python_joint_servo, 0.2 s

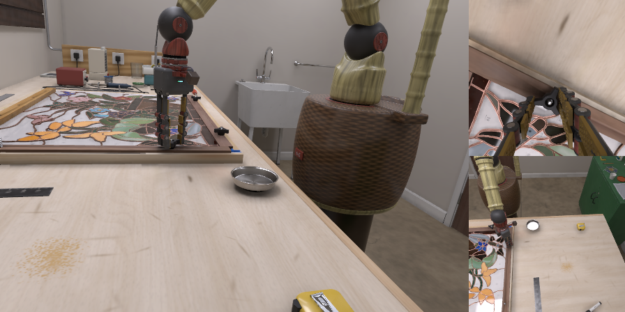R joints -11 27 32 82 0 39 71, 634 115 963, 0 0 -100, 87 49 0, 39. Torso joints 324. Camera 701 966 1209, -26 -91 -32, -97 24 9
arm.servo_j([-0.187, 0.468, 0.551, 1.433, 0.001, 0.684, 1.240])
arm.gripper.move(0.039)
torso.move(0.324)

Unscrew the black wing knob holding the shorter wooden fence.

arm.servo_j([-0.186, 0.471, 0.551, 1.430, -0.001, 0.685, 1.031])
arm.gripper.move(0.030)
